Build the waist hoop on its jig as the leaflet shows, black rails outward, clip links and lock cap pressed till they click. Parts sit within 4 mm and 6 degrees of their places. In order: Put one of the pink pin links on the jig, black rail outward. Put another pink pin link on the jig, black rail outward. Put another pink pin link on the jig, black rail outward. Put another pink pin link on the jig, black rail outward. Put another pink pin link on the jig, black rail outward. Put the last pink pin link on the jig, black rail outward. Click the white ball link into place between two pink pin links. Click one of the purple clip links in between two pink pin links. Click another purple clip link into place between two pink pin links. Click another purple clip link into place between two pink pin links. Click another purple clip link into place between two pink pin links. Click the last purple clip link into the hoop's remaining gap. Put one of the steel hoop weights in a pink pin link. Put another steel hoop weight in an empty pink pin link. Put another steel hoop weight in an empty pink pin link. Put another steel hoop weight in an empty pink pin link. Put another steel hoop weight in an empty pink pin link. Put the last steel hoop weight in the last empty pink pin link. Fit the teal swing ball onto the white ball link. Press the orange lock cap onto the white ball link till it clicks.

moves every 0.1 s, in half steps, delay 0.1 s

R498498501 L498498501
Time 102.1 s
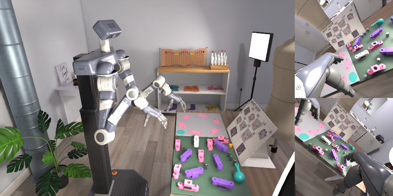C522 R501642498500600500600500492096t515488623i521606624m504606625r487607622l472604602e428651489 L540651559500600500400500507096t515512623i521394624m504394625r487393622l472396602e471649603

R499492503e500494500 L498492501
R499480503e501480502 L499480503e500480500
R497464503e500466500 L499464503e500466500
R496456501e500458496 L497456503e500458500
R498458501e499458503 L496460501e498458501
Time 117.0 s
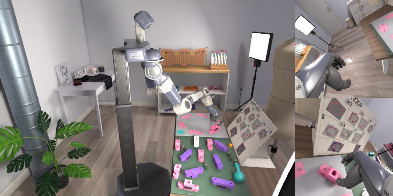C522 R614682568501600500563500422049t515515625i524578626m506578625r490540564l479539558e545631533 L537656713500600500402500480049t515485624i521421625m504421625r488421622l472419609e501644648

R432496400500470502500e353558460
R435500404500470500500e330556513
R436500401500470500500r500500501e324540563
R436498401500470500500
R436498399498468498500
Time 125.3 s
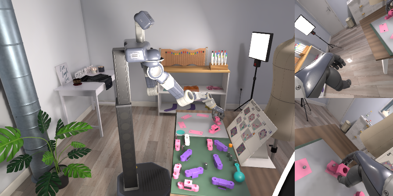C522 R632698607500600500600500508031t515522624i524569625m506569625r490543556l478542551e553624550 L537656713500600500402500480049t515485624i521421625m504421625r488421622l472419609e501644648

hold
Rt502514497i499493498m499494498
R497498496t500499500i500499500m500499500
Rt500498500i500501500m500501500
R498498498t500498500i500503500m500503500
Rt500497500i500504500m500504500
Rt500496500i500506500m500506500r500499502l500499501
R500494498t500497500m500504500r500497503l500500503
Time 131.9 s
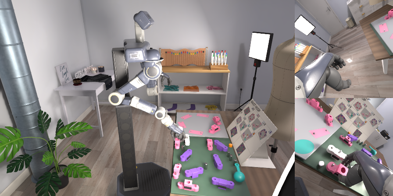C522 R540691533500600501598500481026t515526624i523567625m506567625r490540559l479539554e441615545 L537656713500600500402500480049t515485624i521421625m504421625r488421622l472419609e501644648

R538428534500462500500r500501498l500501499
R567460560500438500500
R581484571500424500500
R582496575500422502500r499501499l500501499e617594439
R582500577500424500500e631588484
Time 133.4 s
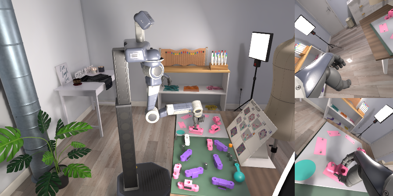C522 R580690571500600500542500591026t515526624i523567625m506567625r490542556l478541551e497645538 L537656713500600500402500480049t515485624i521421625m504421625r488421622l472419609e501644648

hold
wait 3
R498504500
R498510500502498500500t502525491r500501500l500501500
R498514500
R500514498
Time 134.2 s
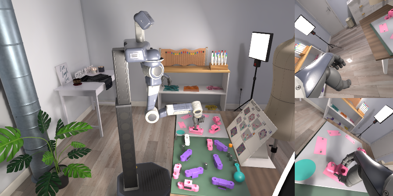C522 R580691571500600500541500591026t515526624i523567625m506567625r490542556l478542551e497645537 L537656713500600500402500480049t515485624i521421625m504421625r488421622l472419609e501644648

R500514498
R498514498
R498510498
hold
hold
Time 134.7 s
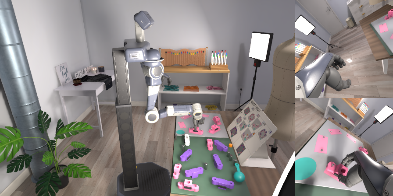C522 R580694571500600501541499591026t515526624i523567625m506567625r490543556l478542551e497645537 L537656713500600500402500480049t515485624i521421625m504421625r488421622l472419609e501644648

hold
R498500498t501513497i499494498m500494498
Rt500501500i500500501m500499500
R498498498t500498500i500501500m500501500
Rt500498500i500502500m500503500
Rt500497500i500504500m500504500
Rt500494500i500507500m500507500r500499502l500499501
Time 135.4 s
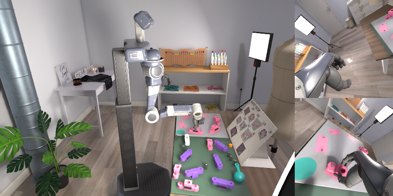C522 R580694571500600501541500591032t515523624i523570625m506570625r490543556l478542551e496645537 L537656713500600500402500480049t515485624i521421625m504421625r488421622l472419609e501644648

R500496500r500500504l501498505
R500492500r500499503l500499503
R498474498r500498506l501499505
R497454494l501499504
R488436480500508500500r500499505
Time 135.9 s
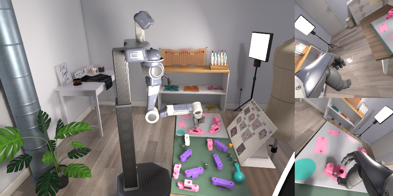C522 R580690570500600501541499591044t515518624i523576626m506576625r490541562l478540556e497645537 L537656713500600500402500480049t515485624i521421625m504421625r488421622l472419609e501644648

R479430459500518500500r500500502l500499502
R461454427500532502500r500500502
R449482401500544502500
R444498388500548500500
R444502386500550500500
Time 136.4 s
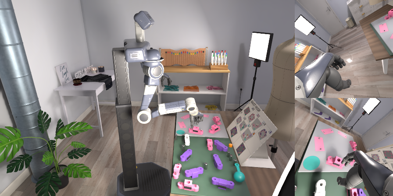C522 R571679553500600501564499577044t515517624i523576625m506576625r490540566l478539559e485644532 L537656713500600500402500480049t515485624i521421625m504421625r488421622l472419609e501644648

R442502388500550500500
R443500390498550500500
R444500388498550502500
R442500388500550502500
R442500388500548500500
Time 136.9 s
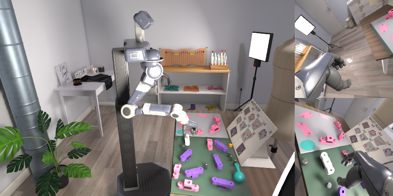C522 R556679522500600501592500539044t515517624i523576625m506576625r490540566l478539559e462634532 L537656713500600500402500480049t515485624i521421625m504421625r488421622l472419609e501644648

R444502388498548500500
R444502388498550500500
R444500388500550500500
R443502390500550500500e511506516
R445504392498548502500
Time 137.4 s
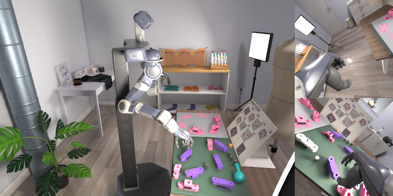C522 R540679491500600501600500492044t515517624i523576625m506576625r490540566l478539559e457631541 L537656713500600500402500480049t515485624i521421625m504421625r488421622l472419609e501644648

R454516406498542502500
R463532427500532500500
R479538459498518500500
R493536485498506500500
R500522498
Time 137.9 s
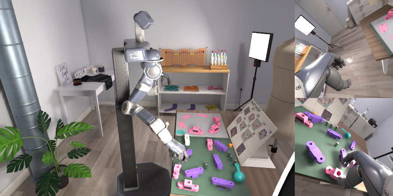C522 R531686472500600501593500464044t515517624i523576625m506576625r490540566l478539559e463635543 L537656713500600500402500480049t515485624i521421625m504421625r488421622l472419609e501644648

hold
hold
R498500500
hold
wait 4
R497508496t500502500i500498500m500499500
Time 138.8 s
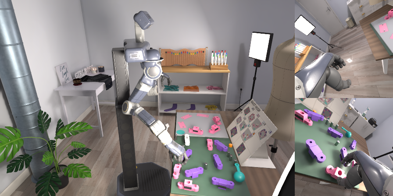C522 R531688472500600500593500464044t515517624i523576625m506576625r490540566l478539559e463635543 L537656713500600500402500480049t515485624i521421625m504421625r488421622l472419609e501644648

R495520493500502500500t501511499i500494499m500495499r500500498l501501499
R495528495t500504500i500498500m500499500r500500499l501500500
R498532498t501512498i500494499m500494499r500500498l501500499
R500528498t500496501i500502500m501501501r500500501l500500501
R500520500
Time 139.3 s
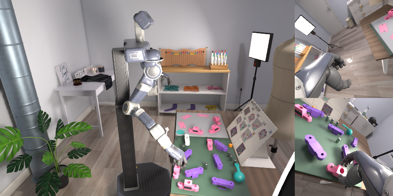C522 R530694471500600500593500463029t516527623i523570625m506571624r490540565l479539558e464635543 L537656713500600500402500480049t515485624i521421625m504421625r488421622l472419609e501644648

R500512500t499492502m500503501
Rt500497500
Rt500499500
hold
Rt500505500i500497500m500496500
R498502500i500496500m500495500
R498504500t500505500m500495500
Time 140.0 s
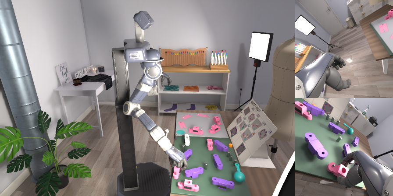C522 R530696471500600500593500463038t515521625i523573625m506573625r490540566l479539559e464636543 L537656713500600500402500480049t515485624i521421625m504421625r488421622l472419609e501644648

Rt500505500i500496500m500498500
Rt500499500m500500499
Rt500499500i500496501
Rt501510498i500497500m500495499r500500499l500500499
Rt502521495i499492498m500490498r500500497l500500497
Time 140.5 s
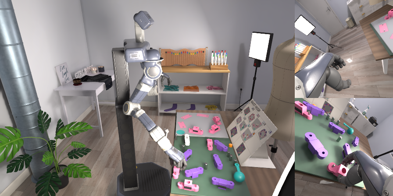C522 R530696472500600500593500463031t515524625i524568626m506570625r490540566l479539559e464636543 L537656713500600500402500480049t515485624i521421625m504421625r488421622l472419609e501644648

Rt502528491i499488496m500486496l501500497
Rm500485495r500500497
Rt502526491i498487496m499483494r500500497l501501498
Rl501501498
Rr500500497l500500498
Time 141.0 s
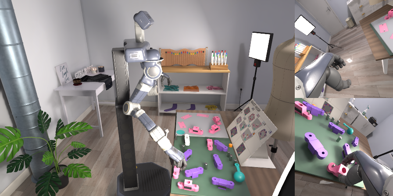C522 R530696471500600500593500463027t515527624i523568625m506570626r490540561l479540555e464636543 L537656713500600500402500480049t515485624i521421625m504421625r488421622l472419609e501644648

R498500500t503526491l500500498
R498480498r500501497l500500498
R498452500
R501422506500498500500i499486496m500486495r500501498l500501498
R505406517500492500500
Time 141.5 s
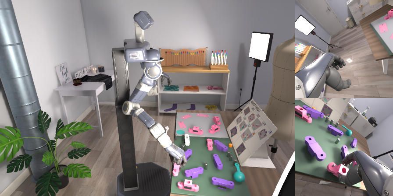C522 R530689472500600500593500463026t515527624i523568625m506568625r490541558l479540553e464635543 L537656713500600500402500480049t515485624i521421625m504421625r488421622l472419609e501644648

R516426558500472500500
R527460601500454500500r499501499l500501499
R531484623500444500500
R534496628502440500500
R534500630502440500500m499486494r500501499
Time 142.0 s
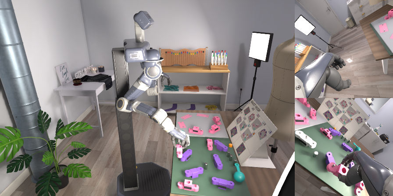C522 R536676494500600499600500498026t515527624i524568625m506568625r490542556l478542551e455629543 L537656713500600500402500480049t515485624i521421625m504421625r488421622l472419609e501644648

R534502630502440500500
R534502628502440500500
R534500628502442500500
R534498630502442500500
R534500628502442500500
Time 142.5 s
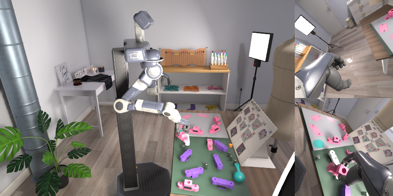C522 R546676529500600499586501551026t515527624i523568625m506568625r490543556l478542551e451626535 L537656713500600500402500480049t515485624i521421625m504421625r488421622l472419609e501644648

R534500628502440500500
R536500628502440500500
R534498628502442500500
R534498628502442500500
R534498626500442500500
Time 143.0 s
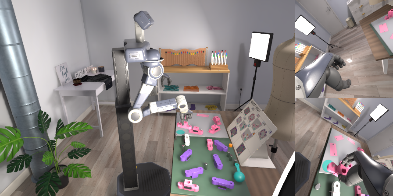C522 R556676565499600500545500589026t515527624i523568625m506568625r490543556l478542551e471638526 L537656713500600500402500480049t515485624i521421625m504421625r488421622l472419609e501644648

R534498626500442500500
R534498626502442500500
R534498626502442500500
R532498626502442498500
R534496626502444498500
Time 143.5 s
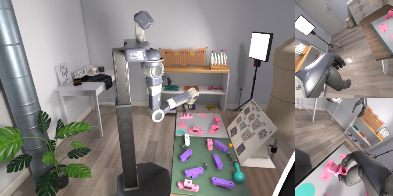C522 R566676600499600499491501600026t515527624i523568625m506568625r490543556l478542551e503646540 L537656713500600500402500480049t515485624i521421625m504421625r488421622l472419609e501644648

R533498624502444500500
R532504618502446500500
R523530589504460499500
R514556556504474499500
R504562524502488500500
